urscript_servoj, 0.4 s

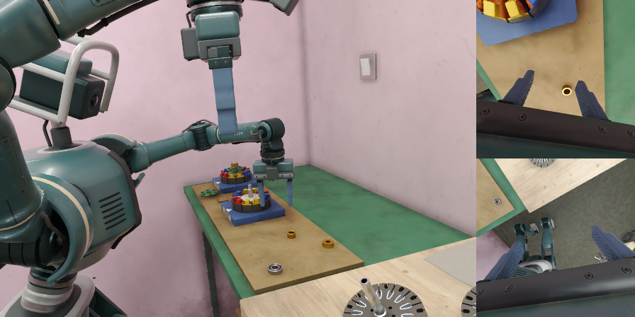R joints -15 144 42 77 -40 111 -155, 385 -298 410, 0 0 -100, 0 -100 0, 110. L joints 95 43 -87 93 -86 96 127, 495 214 97, 0 1 -100, 97 -22 0, 67. Torso joints 326. Base. Camera 389 -768 465, 1 97 -23, 99 -3 -10
servoj([-0.2624, 2.5069, 0.7360, 1.3433, -0.6976, 1.9418, -2.7061]) # right
rq_move(0) # right
servoj([1.6561, 0.7581, -1.5187, 1.6238, -1.5081, 1.6825, 2.2162]) # left
rq_move(99) # left
set_torso([0.326])
set_base([0.000, 0.000, 0.0000])

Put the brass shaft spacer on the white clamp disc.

servoj([1.5852, 0.5736, -1.5475, 1.4854, -1.5669, 1.6044, 2.2179]) # left
set_base([0.000, 0.000, 0.0001])
